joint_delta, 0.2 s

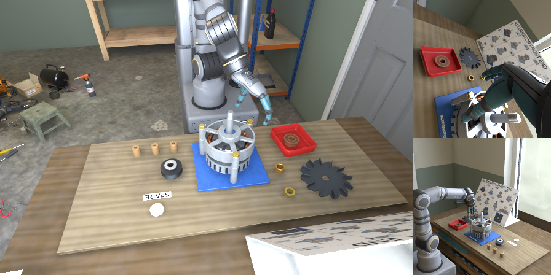R joints -16 -14 -16 118 23 47 -48, 418 61 152, -1 0 -100, 81 58 -1, 81, tips 12 -10 103, 20 89 104, 5 89 105. Torso joints 404. Base. Camera 913 -127 527, -74 10 -67, 14 99 -1

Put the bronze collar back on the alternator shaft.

R528511573468412470699484t500513501i500486501m500489500 B500500500
